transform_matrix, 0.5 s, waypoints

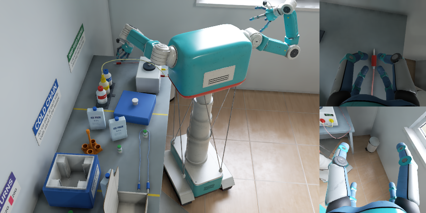R 179 -437 412, 67 33 -67, 18 -94 -29, 126, tips 0 -73 123, 72 0 123, 0 72 123, -72 0 123. L 584 370 62, 13 61 -78, 83 36 42, 33, tips 0 23 123, 23 0 123, 0 -23 123, -23 0 123. Base. Camera -1317 828 1485, 66 -27 -70, -37 -93 0
right matrix: 0.724 0.183 0.665 0.179 -0.071 -0.940 0.335 -0.437 0.686 -0.289 -0.667 0.412; gripper: 0.126; thumb: 0.000 -0.073 0.123; index: 0.072 0.000 0.123; middle: 0.000 0.072 0.123; ring: -0.072 0.000 0.123
left matrix: -0.541 0.830 0.134 0.584 0.706 0.362 0.608 0.370 0.457 0.424 -0.782 0.062; gripper: 0.033; thumb: 0.000 0.023 0.123; index: 0.023 0.000 0.123; middle: 0.000 -0.023 0.123; ring: -0.023 0.000 0.123
base: 0.000 0.000 0.000

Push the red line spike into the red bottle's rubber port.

right matrix: 0.724 0.182 0.665 0.179 -0.071 -0.940 0.335 -0.437 0.686 -0.290 -0.668 0.412
left matrix: -0.544 0.827 0.140 0.587 0.705 0.361 0.611 0.377 0.455 0.431 -0.779 0.043; thumb: 0.000 0.022 0.123; ring: -0.024 0.000 0.122
